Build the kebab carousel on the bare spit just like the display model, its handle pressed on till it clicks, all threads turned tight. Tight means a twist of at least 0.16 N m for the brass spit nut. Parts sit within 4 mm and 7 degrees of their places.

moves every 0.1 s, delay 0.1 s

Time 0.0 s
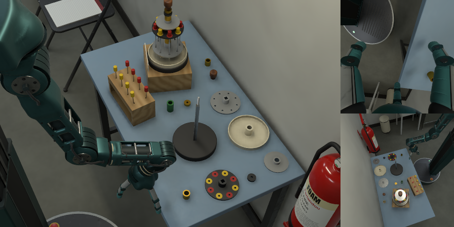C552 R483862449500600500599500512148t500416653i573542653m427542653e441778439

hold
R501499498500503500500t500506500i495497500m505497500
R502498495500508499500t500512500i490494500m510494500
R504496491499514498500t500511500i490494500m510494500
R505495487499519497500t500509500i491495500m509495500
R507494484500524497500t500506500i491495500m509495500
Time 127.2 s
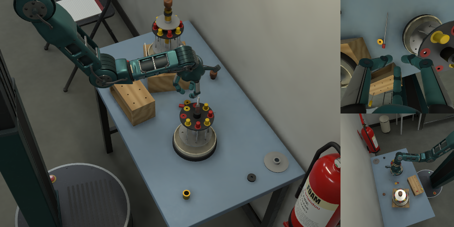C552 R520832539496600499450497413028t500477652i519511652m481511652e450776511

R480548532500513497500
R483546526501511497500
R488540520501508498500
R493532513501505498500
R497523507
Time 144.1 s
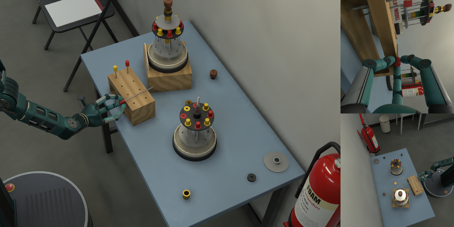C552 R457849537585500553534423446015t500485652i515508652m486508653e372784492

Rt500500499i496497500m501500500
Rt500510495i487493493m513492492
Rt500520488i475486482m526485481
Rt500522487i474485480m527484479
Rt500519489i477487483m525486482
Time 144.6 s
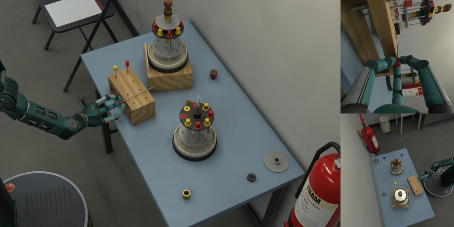C552 R457849537585500553534423446009t500488652i512507652m488507653e372784492

hold
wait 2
R500490500
R501479500
R500472500
R500469500
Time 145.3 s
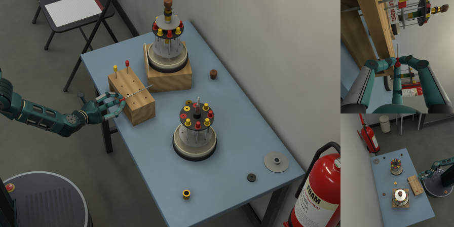C552 R457844537585501553534423446009t500489652i511507652m489506652e368784492

R499467500
R501466500
R504465498494499499500
R509465494487497499500
R513471490479495498500
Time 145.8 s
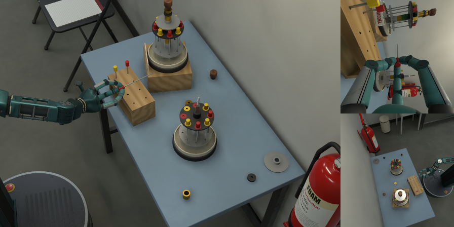C552 R458826536584504554535420451009t500489652i511507652m489506652e356784491

R516480488474495498500t500520488i475486481m526485480
R517485488471494498500
R516487489470493498500t500522486i473484478m529483477
R516487490470492498500t500524484i470483475m531481474
R515488491471492499500t500526483i469482473m532481472
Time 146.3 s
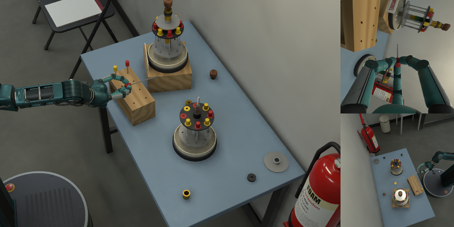C552 R465817530578529555535406499008t500489652i511507652m489506652e360784491

R515487492471491500500m532481472
R516486492471490501500m532481472
R517486493472488502500
R517486494473487502500
R517486495473486503500
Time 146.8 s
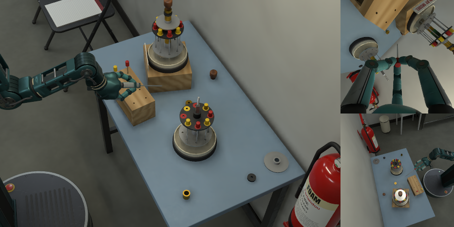C552 R473811526568556547531420551008t500489651i511506652m489506652e376784494

R516486495473485504500
R516486495475484505500
R515487497476483506500
R513489498479484506500
R510491498483486506500
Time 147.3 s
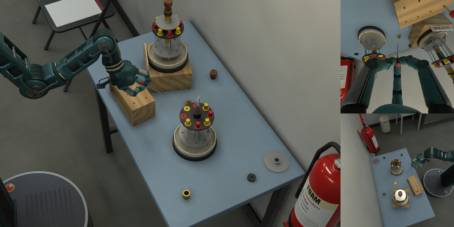C552 R481804523550580533516454588008t500489651i511506652m489506652e396779501

R507493498488490505500t500523485i471484476m530482475
R505495499492493503500t500517490i477487483m524485482
R502497500495496501500m524485482
Rm524485482
R500500500m524485482
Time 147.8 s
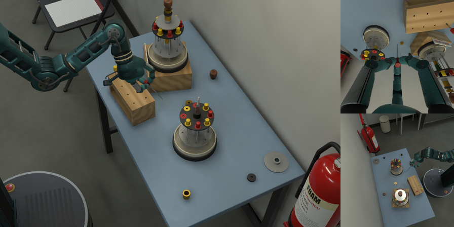C552 R483802522540588525505471596008t500489651i512507652m489506652e405774505

hold
B501500500
B509500500
B523500500
B539500500
R506503502500500501500 B550500500
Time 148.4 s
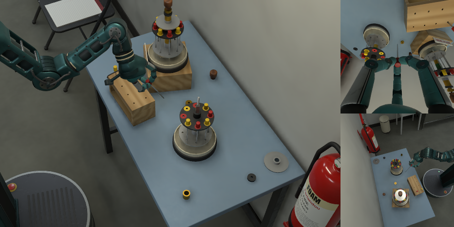C552 R486801522541588525505471595008t500489652i512507652m489506652e409774506

B555500500
B554500500
B545500500
B531500500
B515500500
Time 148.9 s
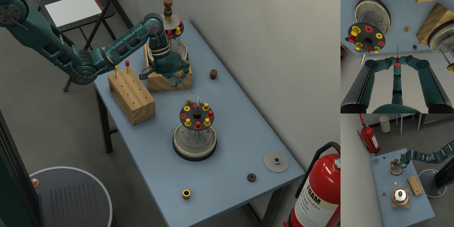C552 R514803530540588525505471596008t500489652i512507652m489506652e434774513

Rm524485482
Rm524485482
Rm524485482
Rm524485482
Rm524485482
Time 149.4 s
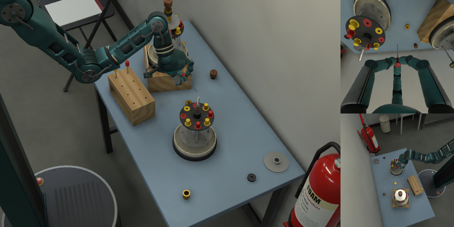C552 R516801530540588525505471595008t500489652i512507652m489506652e438774514

Rm524485482
Rm524485482
Rm524485482
Rm524485482
Rm524485482
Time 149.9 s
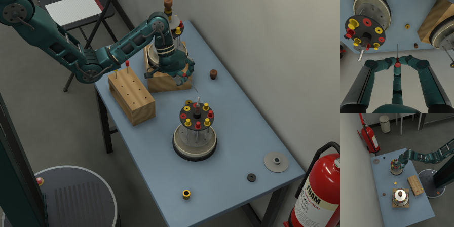C552 R517802530540588525505471595008t500489652i512507652m489506652e438774514

R502499500499498501500i476487483m524485482
R505496498496495502500m524485482
R508491496492491503500m524485482
R510487495490486505500m524485482
R512483494488482507500m524484482
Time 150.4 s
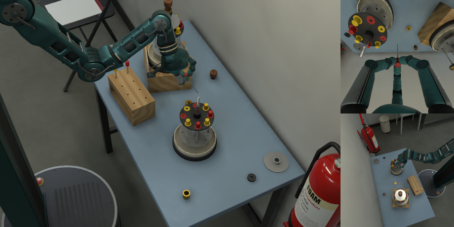C552 R518800529536590523499476597008t500489652i511507652m489506652e441772514

R514481492487479508500m524484482
R514481491486477510500t499520488i473485479m527483479
R513482491487476511500t499523486i471483476m529481475
R512484491488477510500t499525484i468482472m532480472
R511487491490479509500m532480472
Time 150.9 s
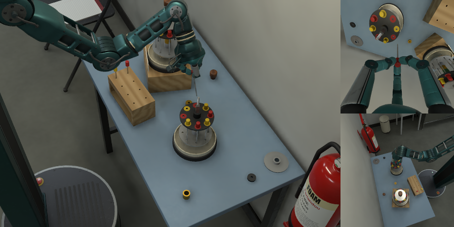C552 R524791525514598511464495593008t500489651i511507652m489506652e454763518

R509493492492484507500i468482473m532480472
R506500494495489505500t499523485i470483475m530481474
R503504496497493503500t499517490i476487483m524484482
Ri477487483m523484482
R500501500m523484482
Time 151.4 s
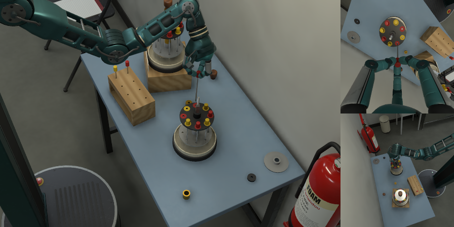C552 R528789521500600500441500581008t500489651i511507652m489506652e459757518

Ri476487483m523484482
Rm523484482
R500500500501500499500m523484482
R500500500502500499500m523484482
R500499499502500499500m523484482
R500499499502500499500m523484482
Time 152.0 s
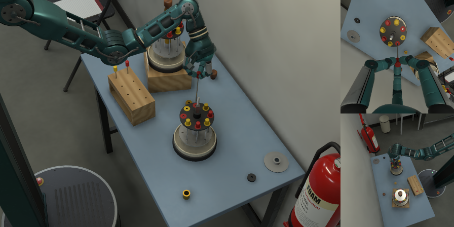C552 R528789521501600501440500580008t500489651i511507652m489506652e459758518

R500499499502500499500m523484482
R500500500i476487483m523484482
Rt499517491i476487483m523484482
Rt499517491m523484482
Rt499517490m523484482
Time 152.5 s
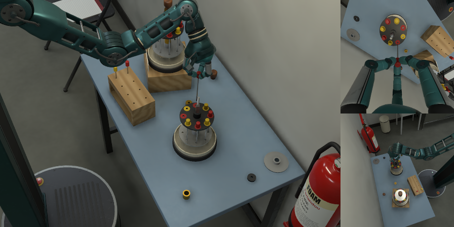C552 R528789521502600503440499580008t500489652i511507652m489506652e459758517

R500501500t499517490i476487483m523484482
R499505499t499517490i476487483m523484482
R499507499t499517490i476487483m523484482
Rt499517490i476487483m523484482
Rt499517490m523484482
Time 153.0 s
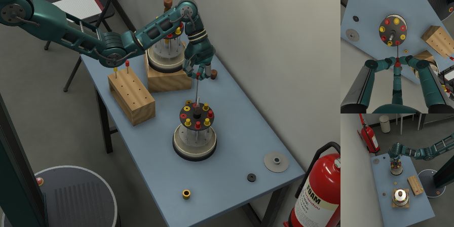C552 R528790521502600503440498580009t500489652i511507652m489506652e458759517

Rt499517490m523484482
Rt499517490m523484482
R500502500t499517490m523484482
R500507500t499517490m523484482
R500511500t499517490m523484482
R500512500t499517490m523484482
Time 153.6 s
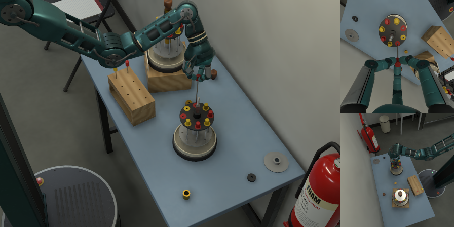C552 R528793521502600503440498580009t500489652i511507652m489506652e458759517

R500510500t499517490m523484482
Rt499517490m523484482
Rt499517490m523484482
Rt499517490m523483482
Rt499517490m523483482
R500505500t499517490m523483482
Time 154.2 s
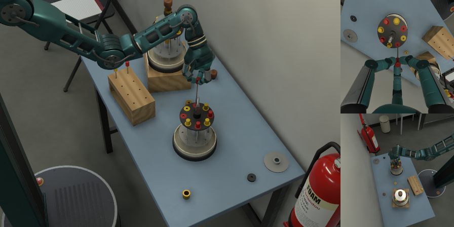C552 R528796521502600503440498580009t500489652i511507652m489506652e456760516

R500515500t499517490m523483482
R500526500t499517491m523483482
R500534500t499517491m523483482
R500537500t499517490m523483482
R500536500t499519489i475486481m524482480
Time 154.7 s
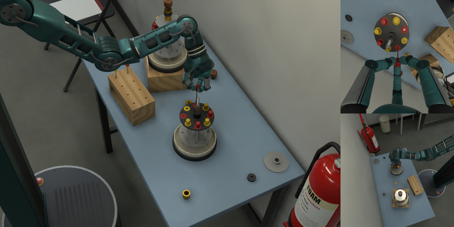C552 R528808521502600503440498580009t500488652i511507652m489506652e454762516

R500531500t499521487i472484478m527481477
R500523500t499524485i469483474m530479473
R499517500t499525484i468482473m531479472
R500515500t499520488i473485479m526481478
R500515500t499517491i476487483m523483483
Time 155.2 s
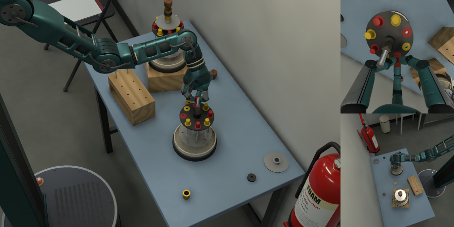C552 R528821521502600503440498580008t500489652i511507652m489506652e453764515

R500515500t499517491m523483483
R500512500t500510495i486492491m513490491
R500506500t500501499i498499499m502499499
Rt500499500i501500500m499500500
Rt500499500i501500500m499500500
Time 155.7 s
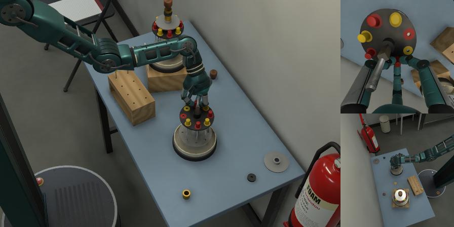C552 R528827521502600503440498580011t500487652i513507652m488507653e453764515

Rt500499499i501501499m499501499
Rt500498499i502501499m499501499
Rt500497499m498501499
Rt500498500
Rt500498501
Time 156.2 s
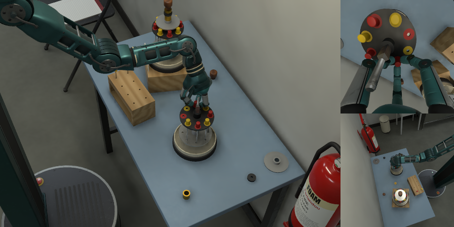C552 R528827521502600503440499580017t500484651i515509651m486508652e453764515

Rt500498501i501500501m499501501
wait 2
R500490501t500497500i502501500m498501500
R498481504500498500500i502501500
R490480517500492501500m498501500
R479486530500485502500
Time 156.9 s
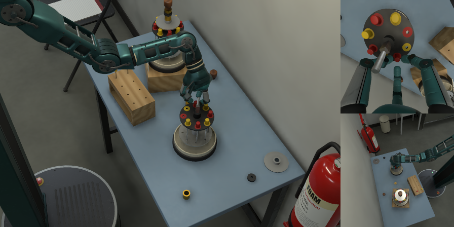C552 R527822522502600503438499579023t500480652i517510652m483510652e452764515

R470492541500480501500
R462497545501478501500
R456499544501479501500
R453498542501481501500
R451497539501483500500
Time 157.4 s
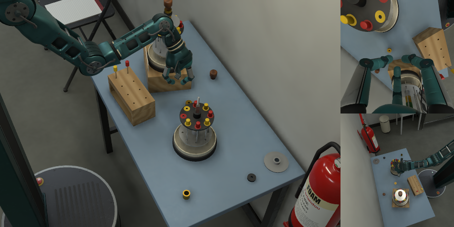C552 R509818544499600504415497552025t500479652i518510652m482510653e439772520

R451497537501485499500
R449498537500486499500
R449498537499487499500
R449498536498488499500
R450498534498489500500
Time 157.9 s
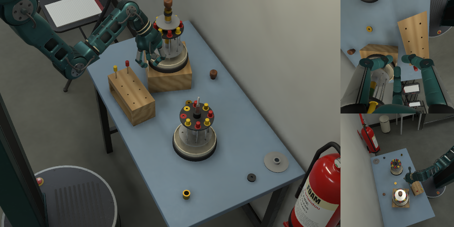C552 R482817564501600503404500528025t500479652i518510652m482510653e422779522

R455500530498490501500
R462504525499491501500
R474509518499494501500
R485512510499496501500
R494509504
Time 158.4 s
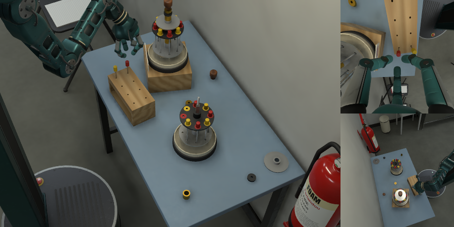C552 R463819577501600499401501513025t500479652i518510652m482510653e413780524

R498504501
hold
hold
R500510500
R500520500
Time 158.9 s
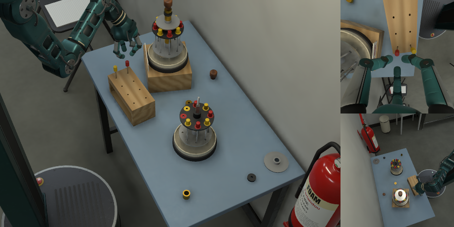C552 R462821577500600500401500512025t500479652i518510652m482510653e413780524

R500524499
R500521500t500502500i498499500m503499500
R500518500t500504500i496498500m504497500
R500513500t500504500
R500507500t500504500i496498500m505497500
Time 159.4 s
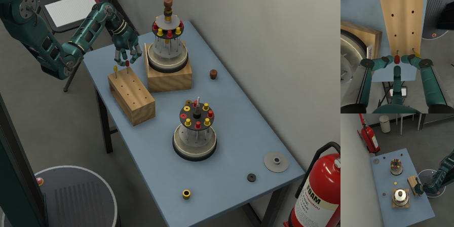C552 R462832577500600499401500512019t500482652i516509652m485509653e412780523

Rt500504500i496498500m505497500
Rt500504500i496498500m505497500
R500500500t500502500i498499500m501499500
Rt500509495i487492492m513492491
Rt500519488i475485481m526485480
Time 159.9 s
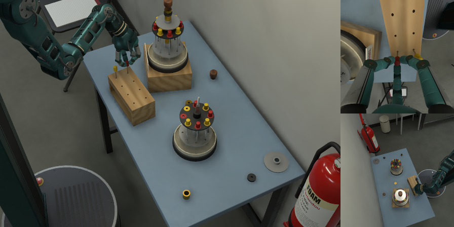C552 R462833577500600500401500512012t500485653i513507653m488507653e412781522

Rt500527482i467481471m533481470
Ri468481473m532482473
R500498500t500525484
R500489500
R500479499
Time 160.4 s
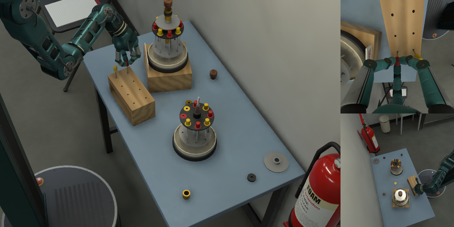C552 R462832577500600500401500512008t500487651i511507652m490506651e412781522

R500468499
R500460498
R500455498
R502456496
R512461485500503500500m530483475
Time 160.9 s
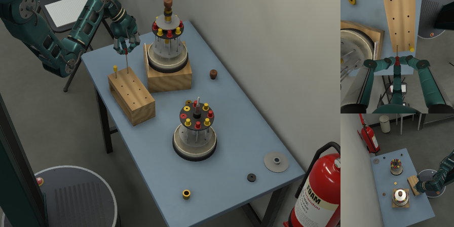C552 R462813576500600500401500512008t500487651i512507652m491505651e413780524

R524467471500506500500
R532477460500507501500
R537484454501508501500
R539488452501509500500
R539488452500509499500
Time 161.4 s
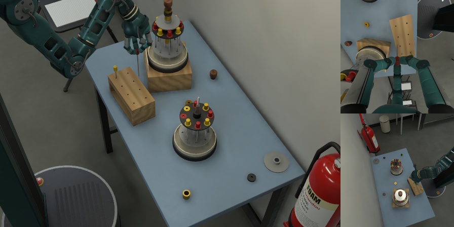C552 R478799556500600502403499525008t500487651i512507652m491505651e422779522

R538488454499509500500
R538487454499509500500
R539487453500510500500
R539487454500510500500
R539486454499510499500
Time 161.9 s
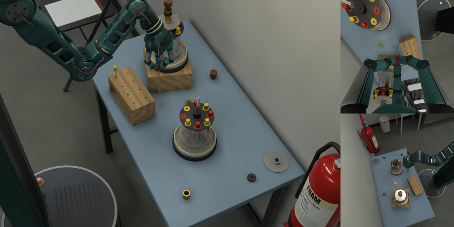C552 R496793534499600502408499539008t500487651i512507652m491505651e432776517

R538486455499509499500
R534488459500509499500i468480473
R529491465500508500500
R521497474500505500500i468480473m529483476
R514502483500503499500i468480473
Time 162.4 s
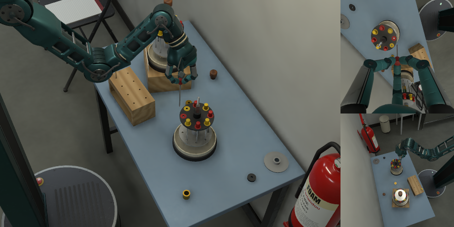C552 R514787512500600502415498553008t500487651i512507652m491505651e446770511

R506504492i468480473
Ri468480473
Ri468480473
Ri468480473
Ri469480473
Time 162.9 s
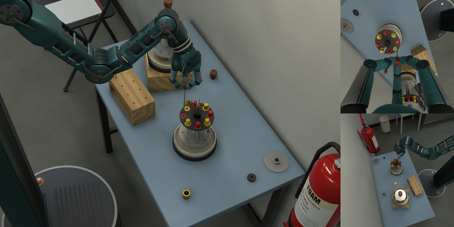C552 R516789509500600502416499555008t500487651i512507652m491505651e448769509

R500501500499500500500i469480473
R500502500498500500500t501525484i468480472m529484476
R500504500498500500500t501525484i468480472m529484476
R500505500498500500500i469480472m529484476
Ri469480472m529484476
R500501501i469480472m529484476
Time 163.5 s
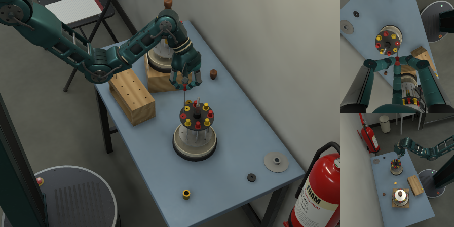C552 R516790509500600500416501555008t500487651i512507652m491505651e447769509

Ri469480472m529484476
Ri469479472
R500500500i469479472
R500503500500500501500t501525483i469479472
R500506500t501525483i469479472
R500507500t501525483i469479472
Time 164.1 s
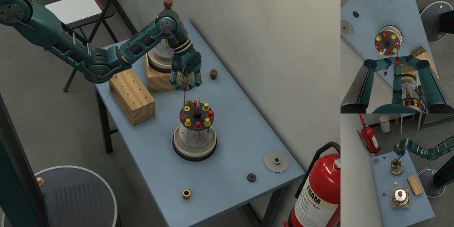C552 R516791509500600499416500555008t500487651i512507652m491505651e447769509

R500508500t501525484i469479472m529484477
R500509500t501525484i469479472m529484477
R500509500t501525484i469479472m529484477
R500506500t501525484i469479472m529484477
Rt501525484i469479472m529484477
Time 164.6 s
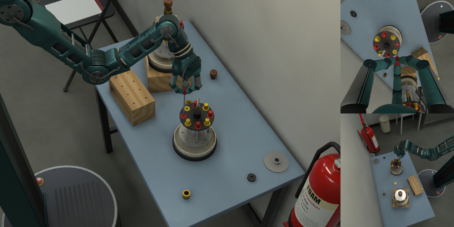C552 R516796509499600499416500555008t500487651i512507652m491505651e446770509

Rt501525484i469479472m529484477
Rt501525484i469479472m529484477
R500502500t501525484i469479472m529484477
R500511500501500501500t501525484i469479472m529484477
R500521500t501525484i469479472m529484477
R500531499t501525484i469479472m529484477
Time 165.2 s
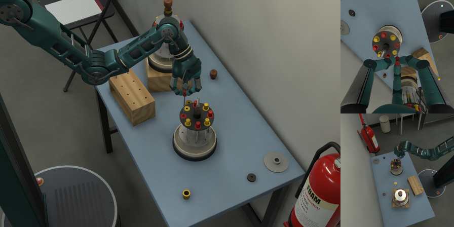C552 R517799509499600500416499555008t500487651i512507652m491505651e445771509

R499537499t501525484i469479472m529484478
R499537500t501525484i469479472m529485478
R500533500t501525483i469478471m529485477
R500526500t501525483i469478471m529485477
R500520500t501525483i469478471m529485477
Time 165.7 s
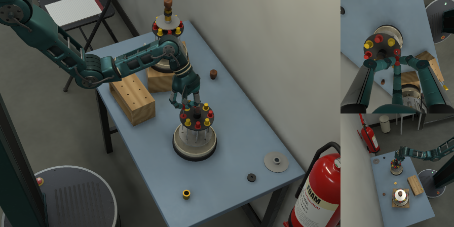C552 R516818509498600500416498555008t500487651i511507652m491505651e439774507

R500516500t501525484i469478472m529485478
R500515500t501525484i469478472m529485478
R500515500t501525484i469478472m529485478
R500514500t501520488i475483480m522488484
Rt500507497i491493495m508496496
